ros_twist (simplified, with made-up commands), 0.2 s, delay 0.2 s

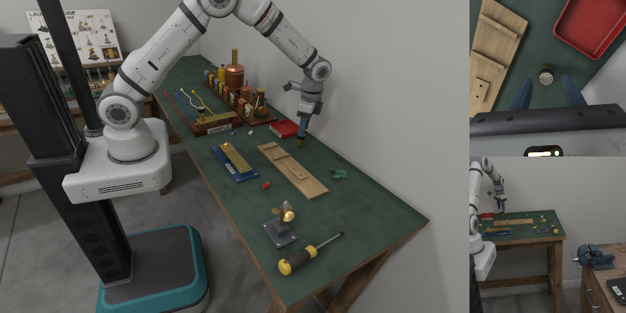R 664 -44 960, 0 0 -100, 68 73 0, 50. Camera 199 -725 1426, 23 76 -61, 96 -26 3

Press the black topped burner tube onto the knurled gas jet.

twist: {linear: {x: -0.001, y: -0.005, z: -0.033}, angular: {x: 0.00, y: 0.00, z: 0.00}}
gripper: {position: 0.050}
